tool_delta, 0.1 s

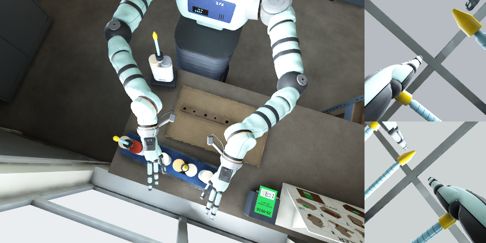R -92 723 9, 0 88 -47, 3 -47 -88, 24, tips 46 87 62, 22 118 85, 3 129 86. L 98 720 -75, -14 88 -44, 29 47 84, 25, tips 46 -87 62, 23 -121 81, 4 -128 86. Base. Camera 1061, 0 98 21, 100 0 0

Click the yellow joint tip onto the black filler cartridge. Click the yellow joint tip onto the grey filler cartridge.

R499500511499500500501t500500500i500502496m501499501 L500501514500500500500t500500500i500500500m500501500 B500500500
